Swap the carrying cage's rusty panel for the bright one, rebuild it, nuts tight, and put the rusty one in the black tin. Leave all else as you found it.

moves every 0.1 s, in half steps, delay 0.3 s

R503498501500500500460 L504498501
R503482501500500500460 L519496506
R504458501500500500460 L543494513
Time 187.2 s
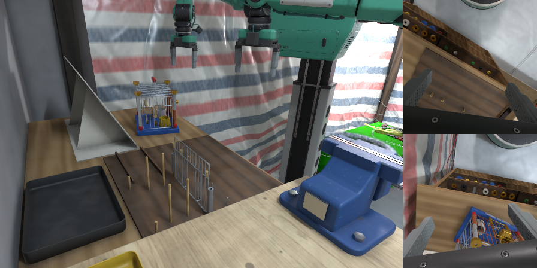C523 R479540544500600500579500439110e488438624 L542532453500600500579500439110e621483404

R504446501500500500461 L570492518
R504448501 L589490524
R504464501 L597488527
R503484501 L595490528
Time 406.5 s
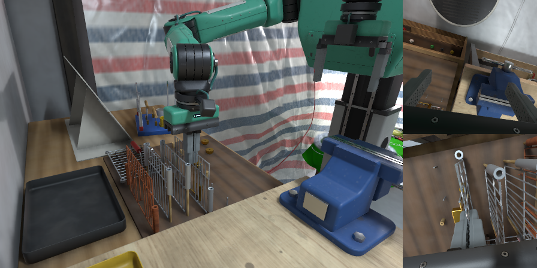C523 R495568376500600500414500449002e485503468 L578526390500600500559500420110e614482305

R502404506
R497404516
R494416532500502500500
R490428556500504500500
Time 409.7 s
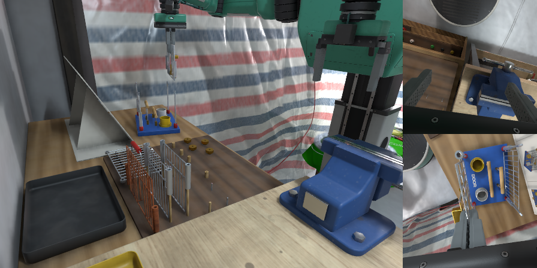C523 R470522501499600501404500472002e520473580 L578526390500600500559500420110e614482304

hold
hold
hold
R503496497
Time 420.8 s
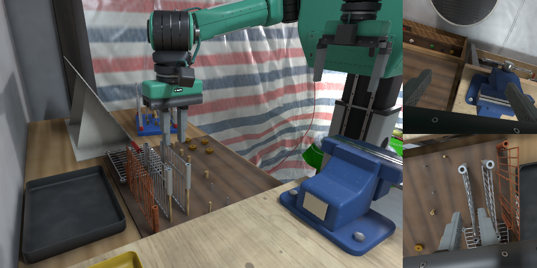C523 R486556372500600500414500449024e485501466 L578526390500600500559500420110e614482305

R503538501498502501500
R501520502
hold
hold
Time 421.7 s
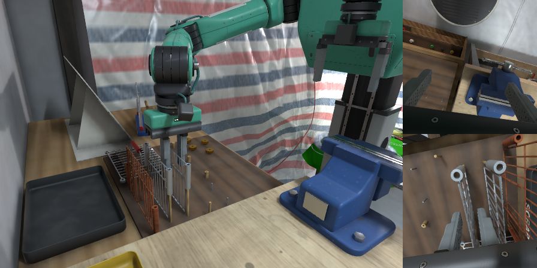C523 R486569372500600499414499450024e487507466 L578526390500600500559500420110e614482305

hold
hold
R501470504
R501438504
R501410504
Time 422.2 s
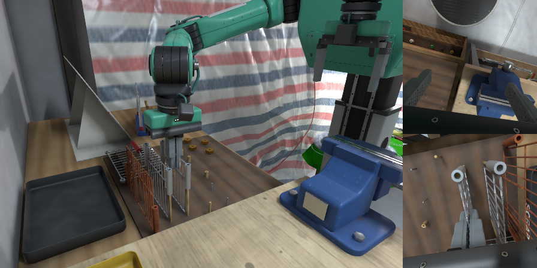C523 R486569372500600499414499450002e487507466 L578526390500600500559500420110e614482305

R503396503
R503394501
R501402502
R499420509502498499500
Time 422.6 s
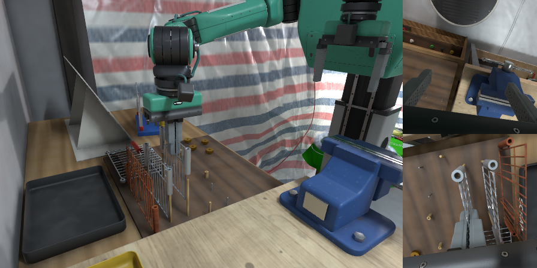C523 R486558373500600499414499450002e485502467 L578526390500600501559500420110e614482305

R497438520502494499500
R489454546500488500500
R482466574500482500500
R478478593500478500500
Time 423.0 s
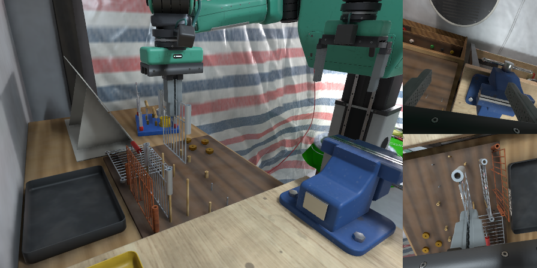C523 R486537373500600500414500449002e483492466 L578526390500600500559500420110e614482305

R476484600500476500500
R475488602502474499500
R477490603502474499500
R477490603502474499500
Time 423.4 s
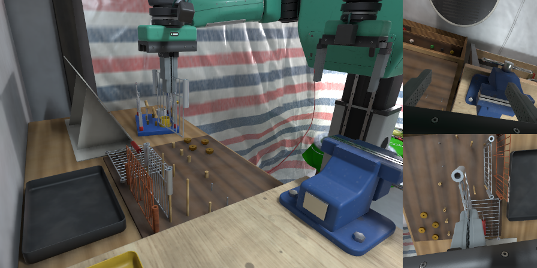C523 R482530387499600499421499439002e479489480 L578526390500600501559501420110e614482305

R476488602502474499500
R475488602502474499500
R476488600500474500500
R476488600500474500500
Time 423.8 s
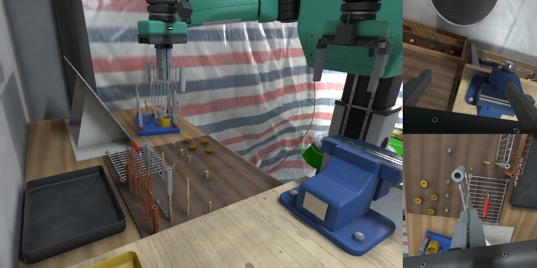C523 R477528410500600500435499424002e477488502 L578526390500600501559500420110e614482305

R475488602502474499500
R476488600502474499500
R476488602500474500500
R476486602500474500500
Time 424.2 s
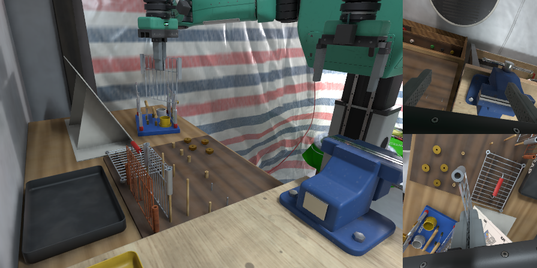C523 R471525432500600499451499413002e481486524 L578526390500600500559500420110e614482305

R476486602502476499500
R476486600502474499500
R476488600501474502500
R476488600501474502500
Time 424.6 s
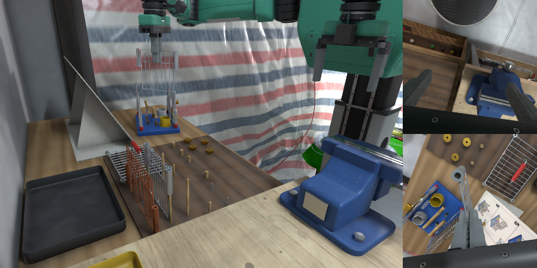C523 R465523454500600499470499405002e488483544 L578526390500600500559500420110e614482305

R478486599502474499500
R478486599502474499500
R476488600501474502500
R475486602501474502500
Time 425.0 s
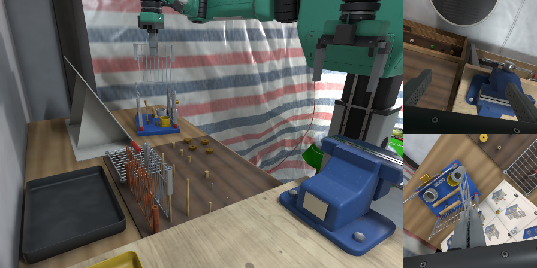C523 R459521477500600500489500401002e499480560 L578526390500600500559500420110e614482305

R478486599500474500500
R479492597502476499500
R478498588503478501500
R485510565501484502500
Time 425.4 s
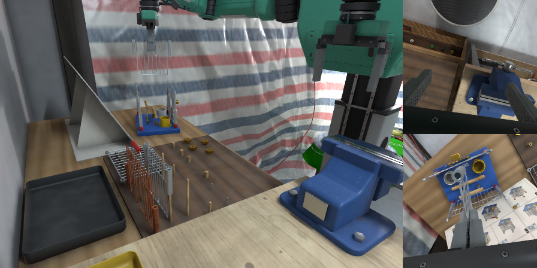C523 R453518499500600500509500400002e510476572 L578526390500600500559500420110e614482305

R492524539500490500500
R498536518
R501536504
R504522501
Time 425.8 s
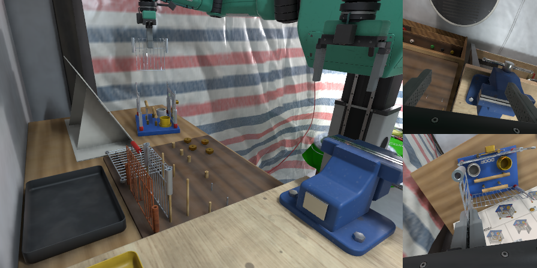C523 R448519518500600500525500403002e519474579 L578526390500600500559500420110e614482304

hold
hold
R504496499
hold
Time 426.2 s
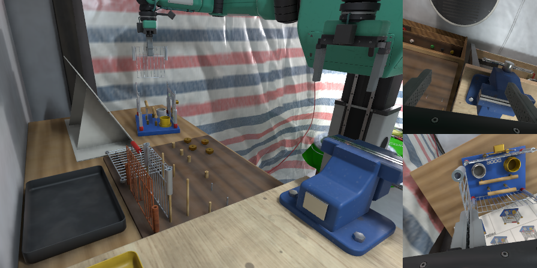C523 R448526520500600500527500404002e520473580 L578526390500600500559500420110e614482304

hold
R503498497
R504496494
R505496496
hold
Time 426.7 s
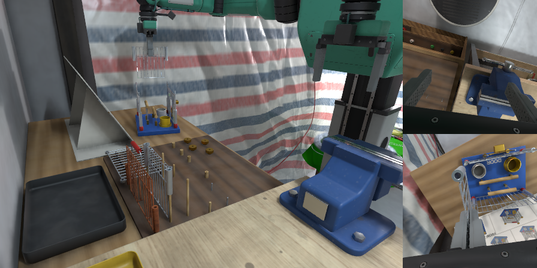C523 R448526520500600500527500404002e520473580 L578526390500600500559500420110e614482304

hold
R505512502500498500500
R505528502
R504540501
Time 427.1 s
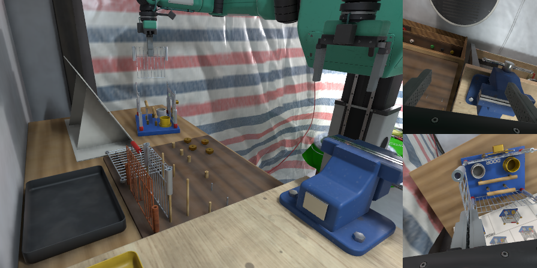C523 R448526520500600500527500404002e520473580 L578526390500600500559500420110e614482304

R503546501
R503548501
R504546501
R504542499
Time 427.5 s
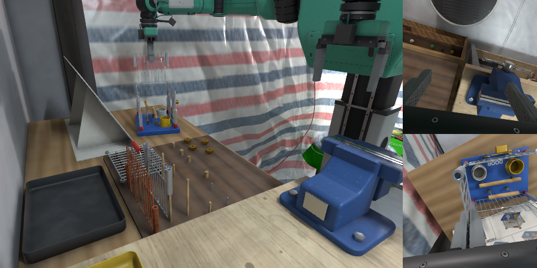C523 R448533520500600500528500404002e520473580 L578526390500600500559500420110e614482305

R504534499
R504520499
hold
hold
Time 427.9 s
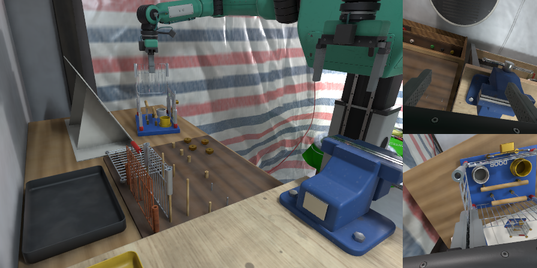C523 R448544520500600500528500404002e519474579 L578526390500600500559500420110e614482304

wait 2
R503498501
R503502501
R502506499501502502500
R502506499
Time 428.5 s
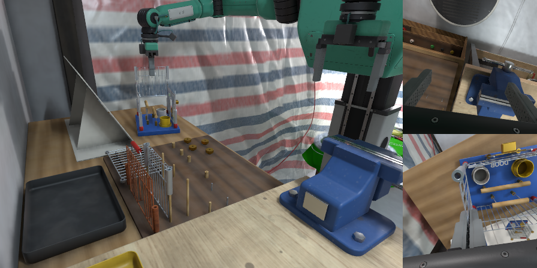C523 R448546520500600500528500404002e519474579 L578526390500600500559500420110e614482304

R504508499
R502508499
R502508499
R504508501
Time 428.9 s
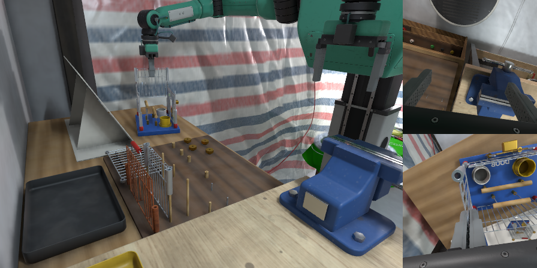C523 R448547520499600501527501404002e519474579 L578526390500600500559500420110e614482304

R504506501
hold
R504500499
hold
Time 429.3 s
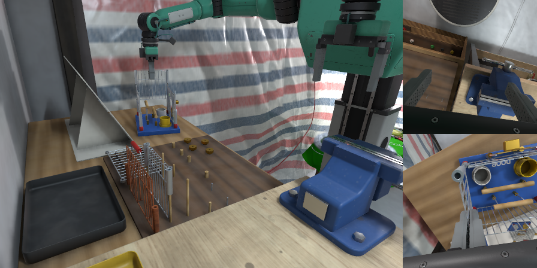C523 R448550520499600501527501404002e518474579 L578526390500600500559500420110e614482304

hold
R503518501
R503538501
R504548501
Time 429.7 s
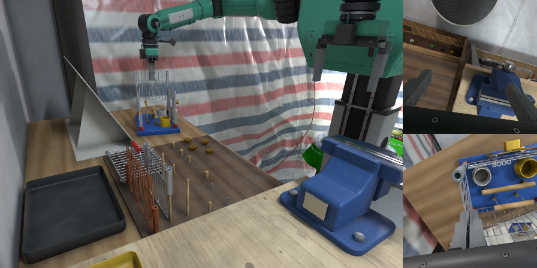C523 R448551520499600501527501404002e518474578 L578526390500600500559500420110e614482304

R504546499
R504540501
R504528501
R504520499
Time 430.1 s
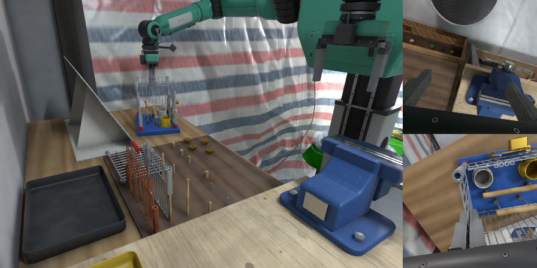C523 R448558520499600500527501404002e517475578 L578526390500600500559500420110e614482304

R504516499
hold
hold
R502496499500500500500
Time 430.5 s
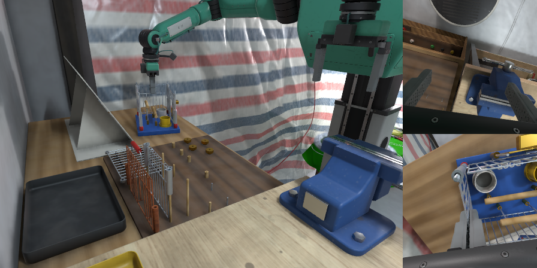C523 R448565520499600501527501404002e515477576 L578526390500600500559500420110e614482304

hold
hold
hold
R504498501500500500518
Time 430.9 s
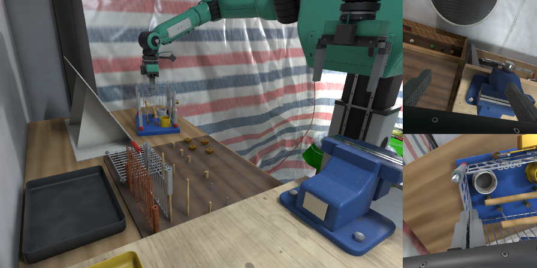C523 R448566520500600501527501404002e515477576 L578526390500600500559500420110e614482304

hold
hold
R502496499
hold
hold
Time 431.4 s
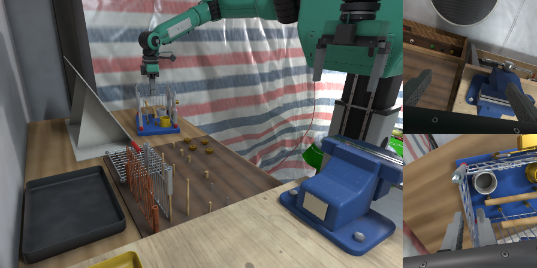C523 R448566520500600501527501404020e515477576 L578526390500600500559500420110e614482304

R502470499499500503500
R504440501
R504420501
R505418496
R505432485502504499500
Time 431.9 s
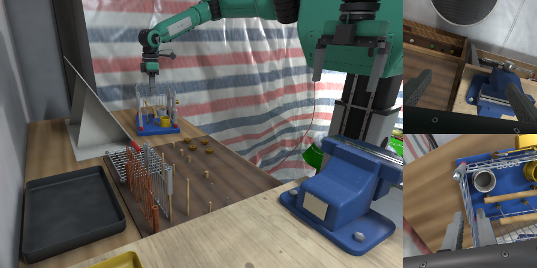C523 R448562520499600500527500404020e515476576 L578526390500600500559500420110e614482304

R508450468502508499504
R512472438500514500500
R519486415500520500500
R524494400500524500500
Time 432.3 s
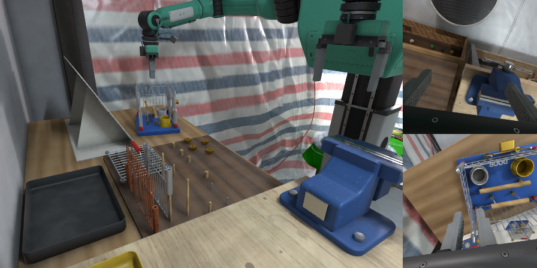C523 R449547518499600501525501403020e518474579 L578526390500600500559500420110e614482304

R525498396500526500500
R523500397497526499500
R525502396497526499500
R524504398500526500500e445526435
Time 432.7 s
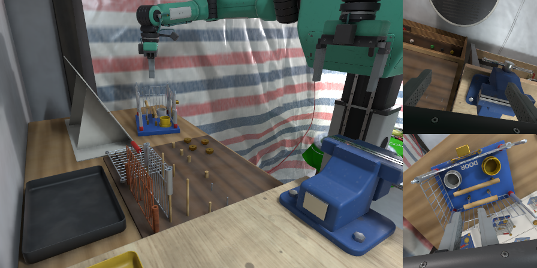C523 R452544499499600501509501400024e511478573 L578526390500600500559500420110e614482305

R525502396500524500500e445526428
R523500397500524500500
R523502397500526500500
R522500395498526501500
